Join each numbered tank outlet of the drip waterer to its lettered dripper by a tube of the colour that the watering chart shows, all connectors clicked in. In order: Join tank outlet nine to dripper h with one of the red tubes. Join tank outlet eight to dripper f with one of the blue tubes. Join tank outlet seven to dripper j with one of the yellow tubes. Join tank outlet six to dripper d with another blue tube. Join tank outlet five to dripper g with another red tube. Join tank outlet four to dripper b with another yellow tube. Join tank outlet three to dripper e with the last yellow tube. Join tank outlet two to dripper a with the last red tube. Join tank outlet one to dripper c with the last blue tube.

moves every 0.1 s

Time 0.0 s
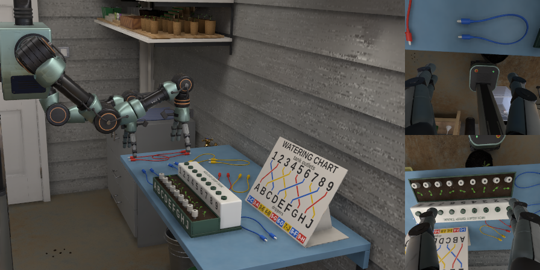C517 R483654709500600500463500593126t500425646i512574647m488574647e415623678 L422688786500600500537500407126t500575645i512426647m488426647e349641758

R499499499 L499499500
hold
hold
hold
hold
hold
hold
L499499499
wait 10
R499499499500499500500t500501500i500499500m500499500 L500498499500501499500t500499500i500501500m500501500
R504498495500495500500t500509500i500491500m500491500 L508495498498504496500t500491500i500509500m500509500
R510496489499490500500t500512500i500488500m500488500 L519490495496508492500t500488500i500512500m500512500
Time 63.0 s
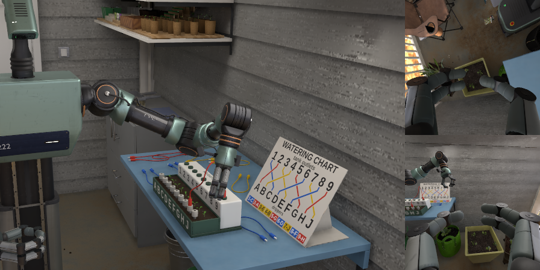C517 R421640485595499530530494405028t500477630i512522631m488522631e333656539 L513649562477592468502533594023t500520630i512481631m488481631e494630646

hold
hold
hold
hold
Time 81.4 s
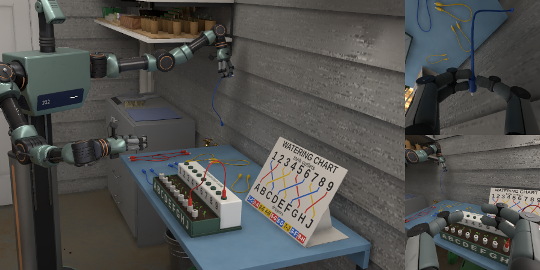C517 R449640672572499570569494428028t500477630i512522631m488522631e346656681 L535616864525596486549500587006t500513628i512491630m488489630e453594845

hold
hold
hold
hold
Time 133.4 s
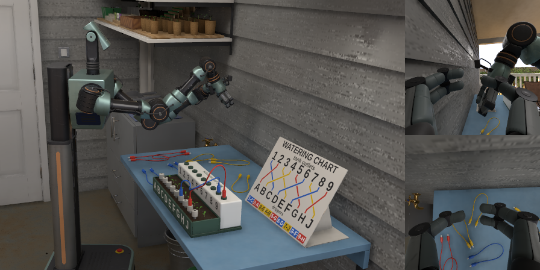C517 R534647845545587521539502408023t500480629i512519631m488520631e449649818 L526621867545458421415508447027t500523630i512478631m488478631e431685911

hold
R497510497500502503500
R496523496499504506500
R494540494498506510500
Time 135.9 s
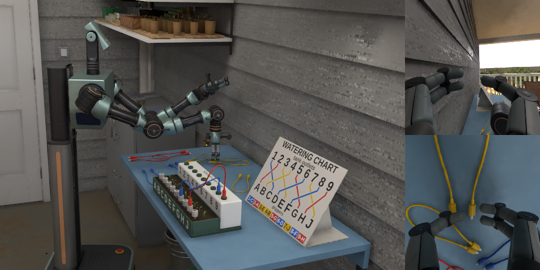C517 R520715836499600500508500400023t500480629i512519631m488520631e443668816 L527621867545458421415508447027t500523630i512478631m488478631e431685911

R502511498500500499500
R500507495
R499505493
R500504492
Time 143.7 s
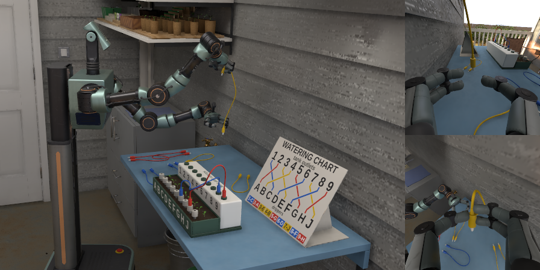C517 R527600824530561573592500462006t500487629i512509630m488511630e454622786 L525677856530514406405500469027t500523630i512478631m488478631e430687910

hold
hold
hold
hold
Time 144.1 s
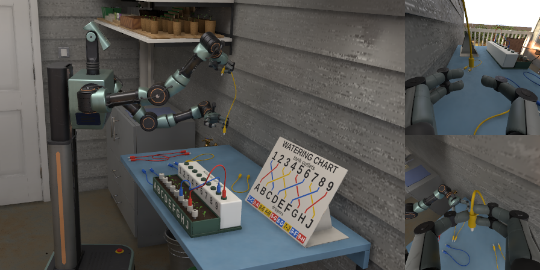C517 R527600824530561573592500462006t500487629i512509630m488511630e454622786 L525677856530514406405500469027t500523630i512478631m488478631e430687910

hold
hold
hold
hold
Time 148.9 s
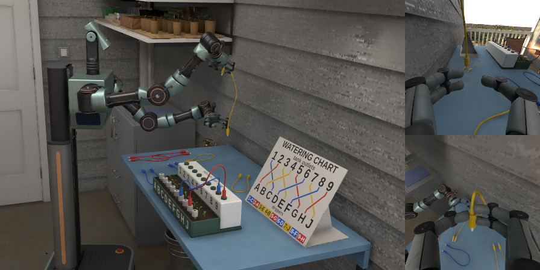C517 R527600824530561573592500462006t500487629i512509630m488511630e454622786 L525677856530514406405500469027t500523630i512478631m488478631e430687910

hold
hold
hold
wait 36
L502498496500499499500
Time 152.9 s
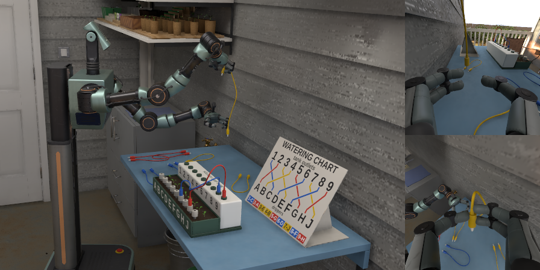C517 R527600824530561573592500462006t500487629i512509630m488511630e454622786 L525677856530514406405500469027t500523630i512478631m488478631e430687910

L506498490501498498500
L511498481502498496500
L515498475503497495500
L516499471503497495500
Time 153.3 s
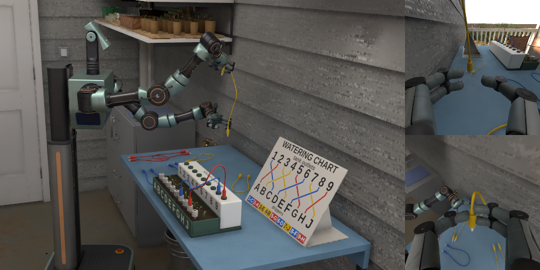C517 R527600824530561573592500462006t500487629i512509630m488511630e454622786 L530676849534515407406505467027t500523630i512478631m488478631e432684905

L515500471502497497500
L512502474501498498500
L508502480
L505501486
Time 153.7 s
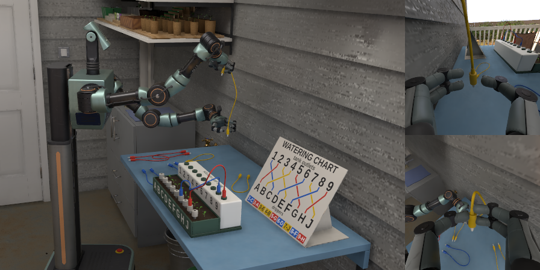C517 R527600824530561573592500462006t500487629i512509630m488511630e454622786 L535678839537515408407509464027t500523630i512478631m488478631e435679899

L503500490
hold
L499499499
hold
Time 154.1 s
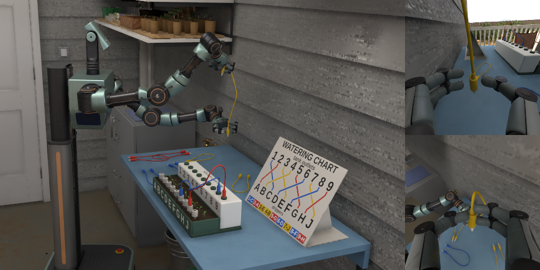C517 R527600824530561573592500462006t500487629i512509630m488511630e454622786 L537678836537515408407509464027t500523630i512478631m488478631e436677897

hold
hold
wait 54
L497498501497500499500t500495500i500505500m500505500
L497498502495500499500
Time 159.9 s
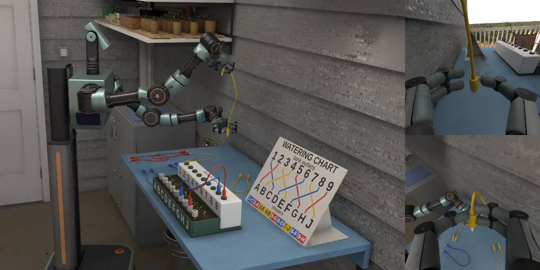C517 R527600824530561573592500462006t500487629i512509630m488511630e454622786 L536678836537513408407509464023t500520630i512480631m488480631e435678897

L497499502496500499500i500505500m500505500
Lt500497500i500505500m500505500
Li500505500m500505500
Lt500497500i500505500m500505500
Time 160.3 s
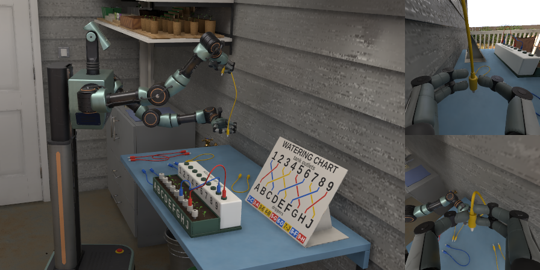C517 R527600824530561573592500462006t500487629i512509630m488511630e454622786 L536678836537511408407508464013t500517630i512486631m488486631e435679898

Lt500496500i500505500m500505500
R499500501 L499498501t500496500i500505500m500505500
R503506503502501498500 L501492505502498500500t500501500i500502500m500500499
R509513505505502496500 L503483510505495501500t500495496i500505497m500505497
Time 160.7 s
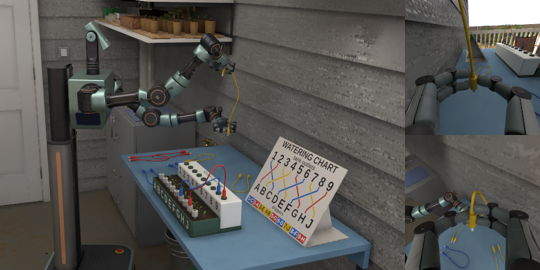C517 R528602825532559574592499461006t500487629i512509630m488511630e454623786 L537676837539512409408509462010t500516631i512490631m488489631e435678898

R516522507508503494500 L506473518508491502500t500489493i500509495m500510495
R520528508511504492500 L509465525509488503500t500485490i500511493m500513493
R521534509513505490500 L509458532508484503500
R519536508514506489500 L508455535507481502500t500486492
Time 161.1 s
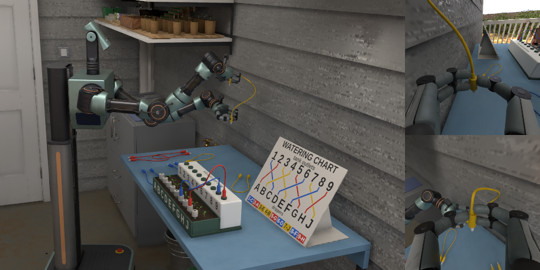C517 R538614828543543580589495455006t500487629i512509630m488511630e455640785 L541662848554524420416511447006t500514629i512491630m488490630e436678899

R514536506515506489500 L505453538505479501500m500511494
R508534504515506489500 L503454538502479500500
R502534501515507490500 L500453539500478499500
R497532500514507490500 L497455538498479498500
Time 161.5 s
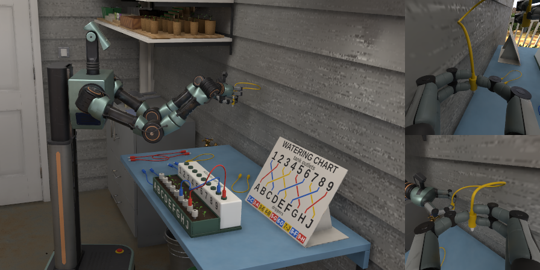C517 R541628829555519581583492445006t500487629i512509630m488511630e449664783 L543643864575526440435512425006t500513629i512491630m488490630e436677900

R493528498513507491500 L494458536497481497500
R491524498512506493500 L493462532496483497500
R490516497510505495500 L493471524496486497500
R491511498507504496500 L494479517497490498500
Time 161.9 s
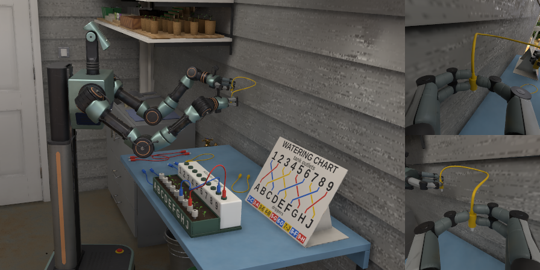C517 R538636827563501578578493437006t500487629i512509630m488511630e438682781 L542630877588520457454510412006t500513629i512491630m488490630e437676901

R494506499504502498500 L496489509498495499500
hold
L499499501
hold
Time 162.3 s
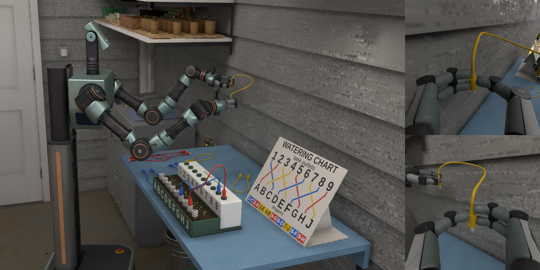C517 R538638827564499577577494437006t500487629i512509630m488511630e436685781 L541628878589520459457509410006t500513629i512491630m488490630e437676901

R499498500 L498499500500500499500
hold
hold
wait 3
B500499499
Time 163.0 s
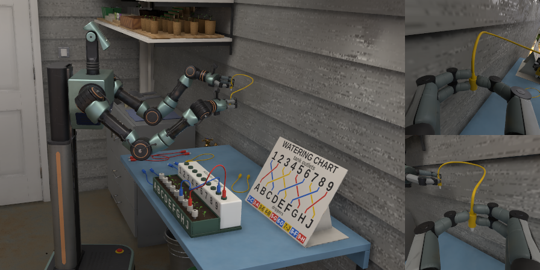C517 R538638827564499577577494437006t500487629i512509630m488511630e436685781 L541628878589519459457509410006t500513629i512491630m488490630e437677901

B498492494
B495479484
B490464472
B487452462
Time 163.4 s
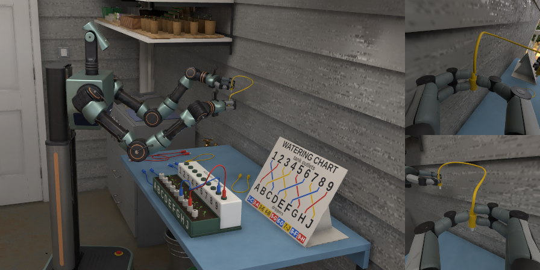C517 R535637815567500575574494434006t500487629i512509630m488511630e431685771 L541628866587519455453509412006t500513629i512491630m488490630e437677890

B484442454
B483441453
B483442454
B486450459
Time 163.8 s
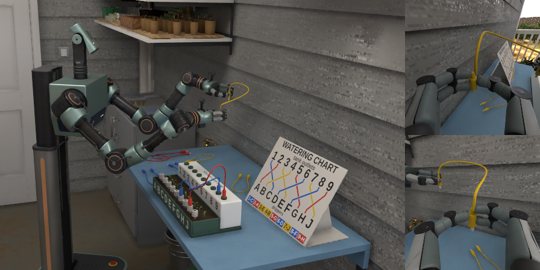C517 R522638764576499565565494424006t500487629i512509630m488511630e414685737 L534628814581519444442510419006t500513629i512491630m488490630e435677855

B490462468
B493475479
B497488490
B499492497
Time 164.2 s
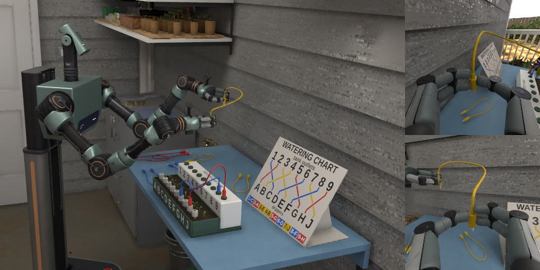C517 R513638741580499560560494420006t500487629i512509630m488511630e403685722 L528628790577519439437510423006t500513629i512491630m488490630e433677838

B499486497
B498472495
B498460492
B497449491
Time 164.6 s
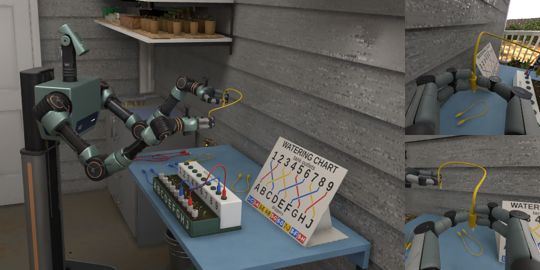C517 R510637733581499559559494419006t500487629i512509630m488511630e400685712 L527628781576519438436509424006t500513629i512491630m488490630e430677827

B496442489
B495436488
B495434487
B494431486
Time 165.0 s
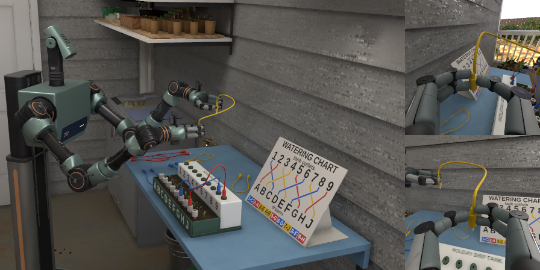C517 R500638701583499556556494417006t500487629i512509630m488511630e389685685 L518628749574519435433509426006t500513629i512491630m488490630e424677799

B494430486
B495432487
B495435487
B496440488
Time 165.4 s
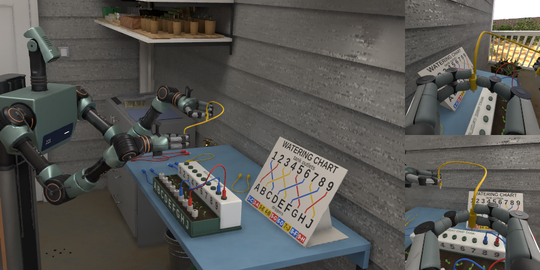C517 R488638667585499553553494415006t500487629i512509630m488511630e377685656 L507628714571519433430509429006t500513629i512491630m488490630e416677769

B496448489
B497456491
B497467493
B499479496
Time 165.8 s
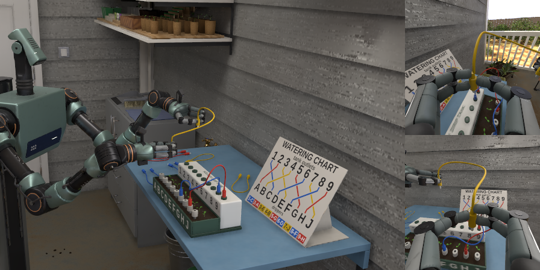C517 R479638644586499551550494414006t500487629i512509630m488511630e368685637 L500628691570519431429510431006t500513629i512491630m488490630e410677749

B499490498
hold
hold
hold
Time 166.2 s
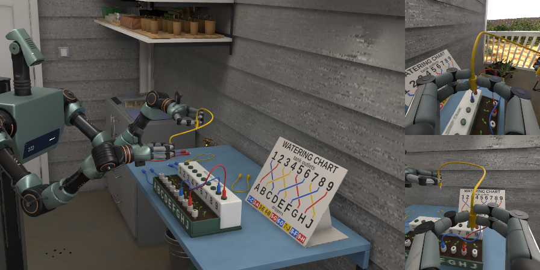C517 R478637643586499550550494414006t500487629i512509630m488511630e366685635 L499628690569519431428509431006t500513629i512491630m488490630e409677747

hold
hold
hold
hold
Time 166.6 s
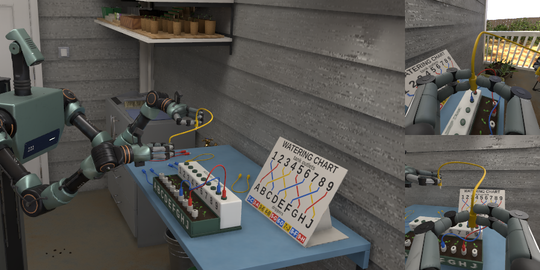C517 R478638642586499550550494414006t500487629i512509630m488511630e366685635 L499628689569519430428509431006t500513629i512491630m488490630e409677746

hold
hold
hold
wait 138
R501509501 L500508502
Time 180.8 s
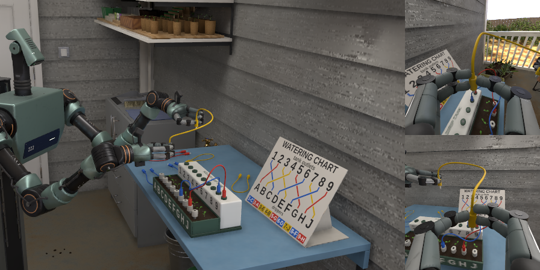C517 R478638643586499550550494414006t500487629i512509630m488511630e366685635 L499628689569519430428509431006t500513629i512491630m488490630e409677746

R503521500500499500500 L502520505501500499500
R506537500500498500500 L505535508501501498500
R507546500 L507543510
R507556500500499500500 L508552512499501500500
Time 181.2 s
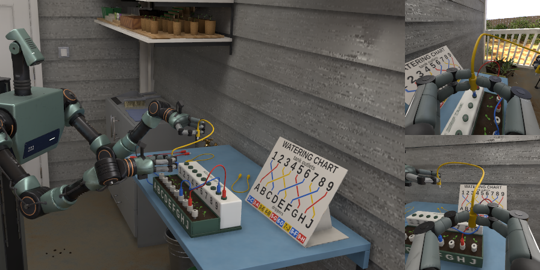C517 R480651642585499552552494415006t500487629i512509630m488511630e364688636 L501641691569519430428511432006t500513629i512491630m488490630e405684751

R505561499 L507556513
R505563500 L507560509499499501500
R508559501500501500500 L507558502499498500500
R519543507500502500500 L514546490
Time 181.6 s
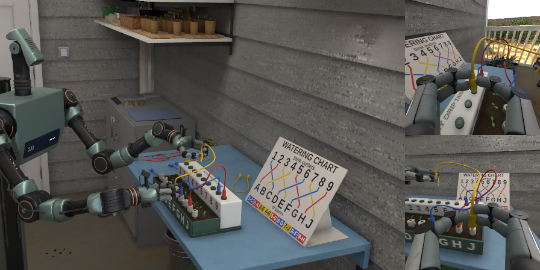C517 R483676642585499552552494415006t500487629i512509630m488511630e360693640 L505664695569518430428510431006t500513629i512491630m488490630e398693757

R530531513 L521536480
R534515520 L524522476
R529508521 L521515478500499500500
R520502519 L515507483
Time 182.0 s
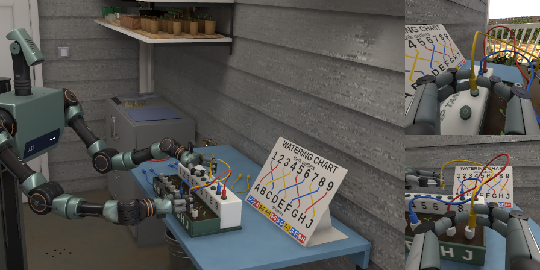C517 R496685648586499551551494414006t500487629i512509630m488511630e370686645 L514676686570518431429510430006t500513629i512491630m488490630e401689753

R512500514499500501500 L508503489
R505499509 L503500494
L500500498
hold
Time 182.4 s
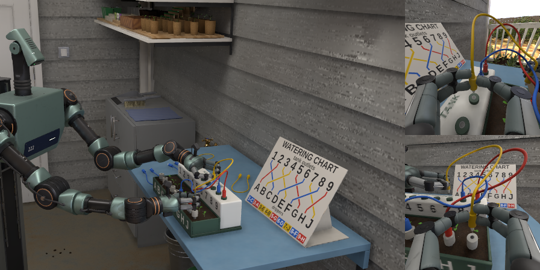C517 R500686652586500551551494414006t500487629i512509630m488511630e373682647 L516678682570518431429510430006t500513629i512491630m488490630e403686751

hold
hold
hold
R499498500
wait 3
R498501501 L499502501501500500500
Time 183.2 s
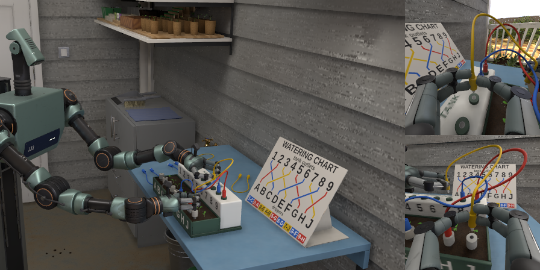C517 R500686652586500551551494414006t500487629i512509630m488511630e374682646 L516677682570518431429510430006t500513629i512491630m488490630e403686751

R499505501 L499505500
R499507501 L499507500
R499506501 L499508500
R498506501 L499507501
